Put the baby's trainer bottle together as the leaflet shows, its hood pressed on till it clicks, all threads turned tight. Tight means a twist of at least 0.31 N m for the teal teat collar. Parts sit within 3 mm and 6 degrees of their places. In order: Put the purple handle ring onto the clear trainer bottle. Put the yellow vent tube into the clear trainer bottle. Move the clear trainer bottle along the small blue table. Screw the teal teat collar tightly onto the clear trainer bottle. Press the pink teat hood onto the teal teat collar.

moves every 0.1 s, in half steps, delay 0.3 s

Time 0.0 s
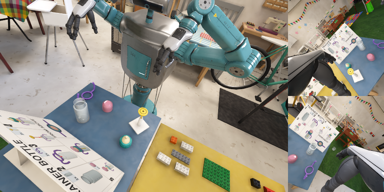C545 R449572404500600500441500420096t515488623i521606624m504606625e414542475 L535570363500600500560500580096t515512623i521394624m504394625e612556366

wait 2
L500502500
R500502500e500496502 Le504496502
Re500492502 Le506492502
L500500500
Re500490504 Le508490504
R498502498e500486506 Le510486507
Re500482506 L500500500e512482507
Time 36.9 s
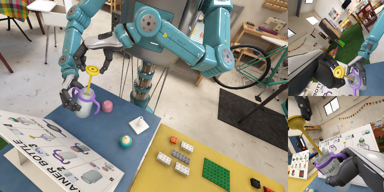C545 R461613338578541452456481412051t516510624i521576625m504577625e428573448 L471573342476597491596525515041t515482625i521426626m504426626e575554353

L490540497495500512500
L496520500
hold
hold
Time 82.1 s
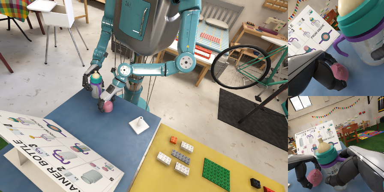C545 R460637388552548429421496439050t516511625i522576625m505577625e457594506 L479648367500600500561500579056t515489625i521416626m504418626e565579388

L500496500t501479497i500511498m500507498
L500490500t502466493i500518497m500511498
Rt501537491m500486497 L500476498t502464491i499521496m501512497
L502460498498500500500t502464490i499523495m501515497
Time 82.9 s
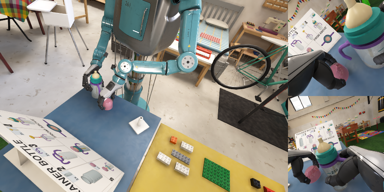C545 R460637388552548429421496439050t516511625i522576625m505577625e457594506 L479643367500600500561500579049t515485624i521421625m504421625e566578386

L501404488490520507500e530452462
L486404501494522504500
L469408516496514504500
L456412532498506504500
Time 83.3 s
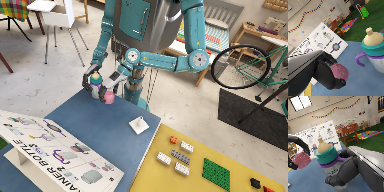C545 R460637388552548429421496439050t516511625i522576625m505577625e457594506 L481623363492599492567511573049t516485624i522421625m504421625e574571381

L446418543498502504500
L441424547500498504500
L445442553502494500500
L453466559506490494500
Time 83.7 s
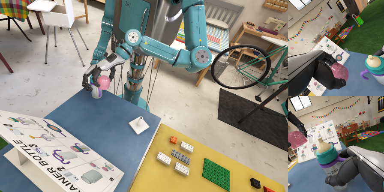C545 R460637388552548429421496439050t516511625i522576625m505577625e457594506 L474603368488599489573516566049t516485624i522421625m504421625e571566376

L460502564513488489500e415516519
L470534562515486483500
L483552547513490485500
L490558528509494490500
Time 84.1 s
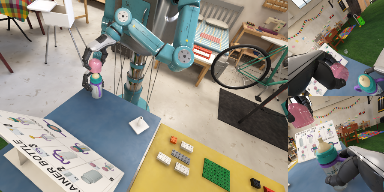C545 R460637388552548429421496439050t516511625i522576625m505577625e457594506 L463593380490599492570513571049t516485624i522421625m504421625e554569377

L497552512
L500544504
L500528500
L500514500
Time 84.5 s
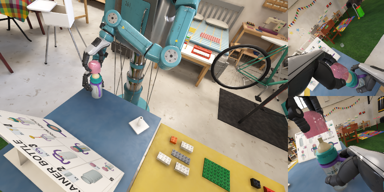C545 R460637388552548429421496439050t516511625i522576625m505577625e457594506 L460604389500600500565500576049t516485624i522421625m504421625e543574383

L500504500
hold
hold
hold
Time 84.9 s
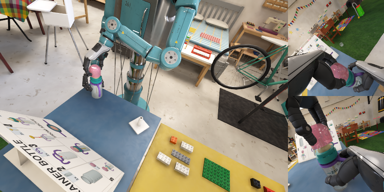C545 R460637388552548429421496439050t516511625i522576625m505577625e457594506 L460609389500600500565500576049t516485624i522421625m504421625e544575385

L502504502498500500500
L502508502496500498500
L502510502496498498500
L500510502
L500512502
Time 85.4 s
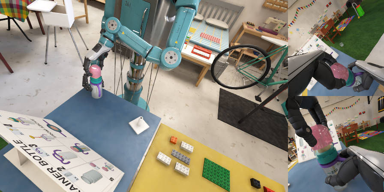C545 R460637388552548429421496439050t516511625i522576625m505577625e457594506 L460609389500600499565501576049t516485624i522421625m504421625e545576385

L500512500
L500512498
L500512500
L500512500
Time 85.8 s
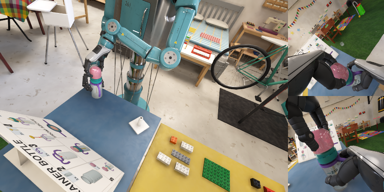C545 R460637388552548429421496439050t516511625i522576625m505577625e457594506 L460612390501600497565501576049t516485624i522421625m504421625e545576386

L500512500
L500512500
L500512500
L502516500
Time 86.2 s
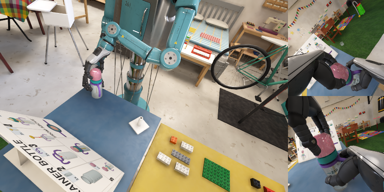C545 R460637388552548429421496439050t516511625i522576625m505577625e457594506 L460614389501600497565501576049t516485624i522421625m504421625e545577386

L502520500e504500498
L502524500
L502528500
L504532502
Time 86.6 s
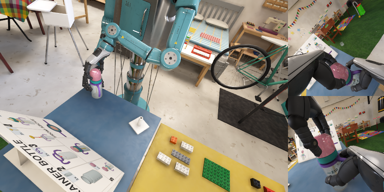C545 R460637388552548429421496439050t516511625i522576625m505577625e457594506 L460615389500600497565502576049t516485624i522421625m504421625e545577387

L504534502
R498502498500500500500 L498500498500500500500
hold
hold
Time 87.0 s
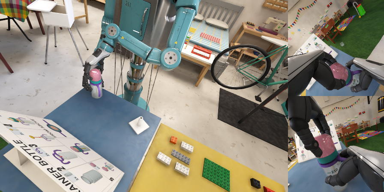C545 R460637388552548429421496439050t516511625i522576625m505577625e457594505 L460615389499600497565503576049t515486624i522422625m504422625e545577386

Rt499537491
L500504500
hold
L500502500
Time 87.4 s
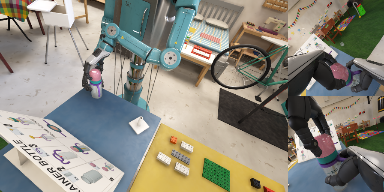C545 R459637388552548429421496439050t517511625i522576625m505577625e456594505 L459615389499600497565503576049t515486624i522422625m504422625e545577386

L500498500
L500494500
L500490500
L498486500
R500500500 L500500500
hold
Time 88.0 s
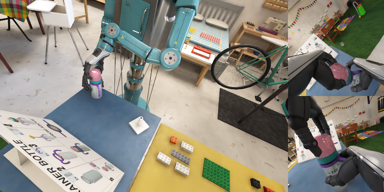C545 R459637388552548429421496439050t516511625i522576625m505577625e457594506 L460615389500600497565502576049t515486624i522422625m504422625e545577386

hold
hold
hold
hold
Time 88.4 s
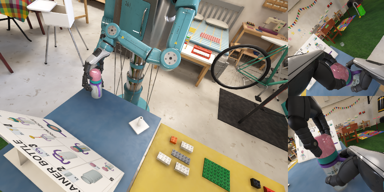C545 R459637388552548429421496439051t516511625i522576625m504577625e457594506 L460615389499600497565503576049t516487624i522422625m504422625e545577386

Rt499531494i499480495m500488497 Lt502468493i499519496m501511497
Rt499513499i499491499m500495499 Lt500486498i499508499m500505499
Rt500499500i500501500m501500500 Lt500501500i500499500m500499500
Rm500501500 Lt500501500
Rt500499500i500502500m500502500 Lt500501500i500498500m500498500
Rt500499500i500502500m500502500 L498496500t500501500i500498500m500498500
Rt500497500i500505500m500505500 L498486500t500504500i500496500m500496500
Rt499494500i500510500m500509500 L500472500t500508500i500491500m500491500
R498500502t499491500i500514500m500513500 L502458500t500511500i500486500m500487500
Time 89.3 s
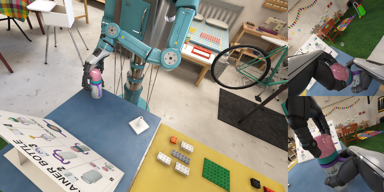C545 R459637388552548429421496439055t516508625i522578626m504579625e457594506 L460615389499600497565503576054t516489624i522420625m504420625e545577386

R494498508t499490500i499514500m500513500 L502450498i499490500
R485498521t500494500 L504444492i499496500
R476498533 L509440486
R470494542 L515440481
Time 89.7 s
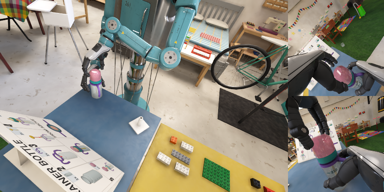C545 R459637388552548429421496439076t515500625i522592626m505591626e457594506 L460607389499600497565503576076t516499624i522407626m504409626e544576385

R463490548 L517444479e501474474
R461486554 L513462483t500499500
R459482556 L505480490
R459480556
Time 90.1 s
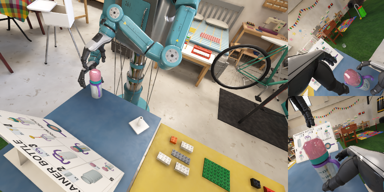C545 R454636396552548429421496439086t515496625i521598626m504597625e452594512 L462595386499600497565503576081t516501624i521406625m504406625e543573382

R461482550
R474488533
R487494515
R496498506
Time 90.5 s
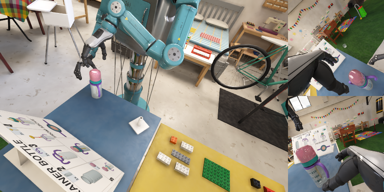C545 R446632406552548429421496439086t515496625i521598626m504597625e444591524 L463591384499600497565503576080t516501624i521406625m504406625e543570379

hold
hold
hold
hold
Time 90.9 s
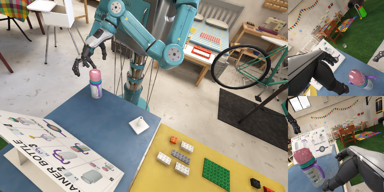C545 R443631411552548429421496439086t515496625i521598626m504597625e440589529 L463591384499600497565503576080t516501624i521406625m504406625e543570379

hold
hold
hold
hold
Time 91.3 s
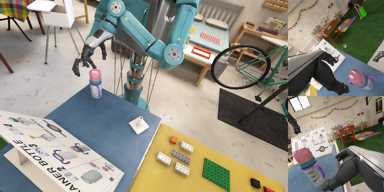C545 R442631411552548429421496439086t515496625i521598626m504597625e440589529 L463591384499600497565503576080t516501624i521406625m504406625e543570379

hold
hold
hold
hold
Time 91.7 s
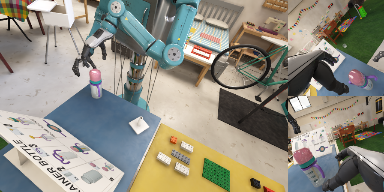C545 R442631411552548429421496439086t515496625i521598626m504597625e440589529 L463591384499600497565503576080t516501624i521406625m504406625e543570379

done
